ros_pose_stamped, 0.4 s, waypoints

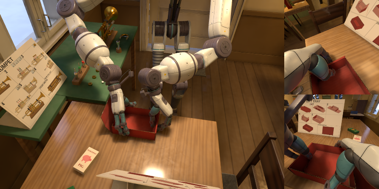R 652 -293 776, 12 48 -87, 97 -25 -1, 119, tips 22 -42 133, 30 144 144, 6 142 147. L 686 -170 766, 20 -30 -93, -30 -92 23, 11, tips 21 -44 152, 29 -75 154, 6 -75 153. Camera 1324 -274 1591, -72 4 -69, 4 100 1
right_pose: {position: {x: 0.6516, y: -0.2930, z: 0.7761}, orientation: {x: -0.766, y: -0.590, z: -0.199, w: 0.160}}
right_gripper: {position: 0.1190}
right_thumb: {thumb_x: 0.0216, thumb_y: -0.0417, thumb_z: 0.1331}
right_index: {index_x: 0.0297, index_y: 0.1440, index_z: 0.1439}
right_middle: {middle_x: 0.0058, middle_y: 0.1416, middle_z: 0.1475}
left_pose: {position: {x: 0.6859, y: -0.1700, z: 0.7659}, orientation: {x: 0.973, y: -0.139, z: 0.124, w: 0.138}}
left_gripper: {position: 0.0110}
left_thumb: {thumb_x: 0.0211, thumb_y: -0.0436, thumb_z: 0.1519}
left_index: {index_x: 0.0292, index_y: -0.0750, index_z: 0.1539}
left_middle: {middle_x: 0.0056, middle_y: -0.0751, middle_z: 0.1531}

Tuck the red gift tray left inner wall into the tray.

right_pose: {position: {x: 0.6512, y: -0.2928, z: 0.7744}, orientation: {x: -0.765, y: -0.592, z: -0.198, w: 0.160}}
right_thumb: {thumb_x: 0.0196, thumb_y: -0.0386, thumb_z: 0.1341}
right_index: {index_x: 0.0296, index_y: 0.1399, index_z: 0.1458}
right_middle: {middle_x: 0.0068, middle_y: 0.1367, middle_z: 0.1495}
left_pose: {position: {x: 0.6871, y: -0.1644, z: 0.7663}, orientation: {x: 0.960, y: -0.148, z: 0.108, w: 0.213}}
left_gripper: {position: 0.0000}
left_thumb: {thumb_x: 0.0252, thumb_y: -0.0753, thumb_z: 0.1391}
left_index: {index_x: 0.0289, index_y: -0.0516, index_z: 0.1448}
left_middle: {middle_x: 0.0065, middle_y: -0.0639, middle_z: 0.1487}
